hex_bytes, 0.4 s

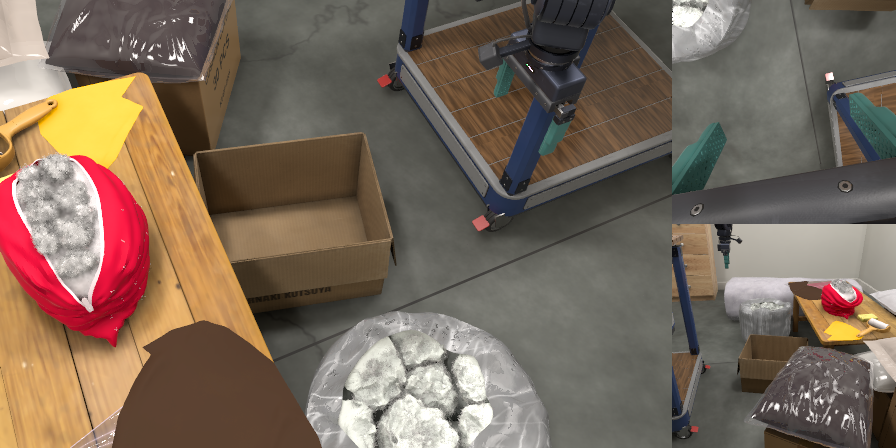R 300 756 679, 0 100 0, -42 0 91, 110. Camera 1421, 3 84 54, 100 -4 0

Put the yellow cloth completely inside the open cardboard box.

89387F811800800800000
